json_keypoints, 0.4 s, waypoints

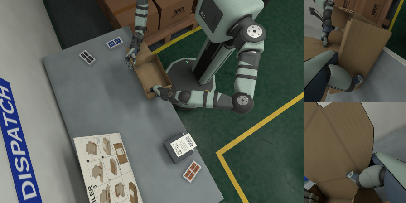R 538 -32 74, 5 100 -7, 100 -4 5, 0, tips 19 41 102, 20 50 105, 5 48 105, -10 46 102. L 496 170 25, 34 -1 -94, 1 100 -1, 5, tips 14 -35 102, 17 -51 104, 3 -53 104, -10 -54 101. Base. Camera 691 458 977, -16 -26 -95, -89 45 3
{"right": {"points": [532.3, -151.4, 82.6, 527.9, -31.5, 73.3, 547.9, -32.3, 74.3], "thumb": [18.7, 40.8, 102.3], "index": [20.1, 50.4, 104.9], "middle": [4.6, 48.3, 105.0], "ring": [-9.6, 46.5, 101.7]}, "left": {"points": [455.7, 171.0, 138.1, 496.3, 182.0, 25.0, 496.1, 157.3, 25.2], "thumb": [13.5, -34.6, 101.6], "index": [17.4, -51.1, 104.4], "middle": [3.4, -52.7, 103.7], "ring": [-10.3, -53.8, 101.2]}, "base": [0.0, 0.0, 0.000]}

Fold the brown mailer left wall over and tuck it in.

{"right": {"points": [530.0, -151.2, 74.7, 524.6, -31.3, 64.1, 544.6, -32.1, 64.7], "thumb": [16.9, 69.8, 82.3], "index": [16.2, 29.3, 94.9], "middle": [4.3, 36.3, 98.9], "ring": [-9.2, 40.2, 98.9]}, "left": {"points": [457.4, 168.8, 139.4, 494.7, 177.2, 25.2, 494.4, 157.2, 25.4], "thumb": [14.3, -49.4, 94.9], "index": [17.0, -41.0, 100.5], "middle": [3.4, -49.6, 102.8], "ring": [-10.3, -52.7, 101.2]}, "base": [-0.1, 0.0, 0.000]}
